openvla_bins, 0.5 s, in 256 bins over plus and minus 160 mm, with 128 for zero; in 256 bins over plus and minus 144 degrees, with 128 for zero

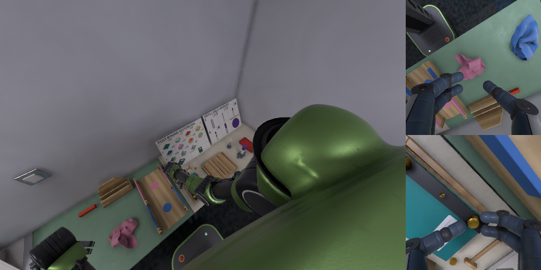R -134 360 1013, -2 65 76, -100 -4 1, 20, tips 0 -19 129, 12 18 131, -12 18 131. L -497 470 558, 0 64 77, -100 5 -4, 32, tips 0 25 145, 12 -24 147, -12 -24 147. Base. Head -39 50. Camera 1814, 0 -64 -77

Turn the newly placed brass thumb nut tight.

127 127 128 128 92 85 41 128 128 128 128 128 128 128 128 128 128 128 128 128 128 128 64 128 128 128 128 128 128 128 128 128 128 128 128 128 128
